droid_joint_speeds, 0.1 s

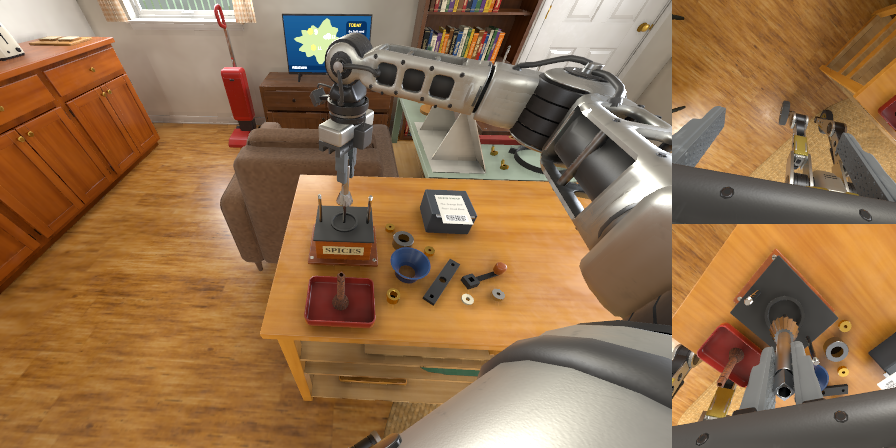R joints 87 46 -83 85 -92 95 11, 508 -257 234, 0 0 -100, 46 -89 0, 15. L joints -26 136 39 95 131 -90 30, 417 288 426, 0 0 -100, 0 -100 0, 110. Torso joints 454. Base. Head -27 46. Camera 112 -36 548, 62 -31 -72, -45 -89 0

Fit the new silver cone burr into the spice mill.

[-0.22, 0.00, -0.07, 0.00, -0.13, -0.24, -0.01, 1.00, 0.00, 0.00, 0.00, 0.00, 0.00, 0.00, 0.00, 0.00, 0.000, 0.000, 0.000, 0.00, 0.00, 0.00]
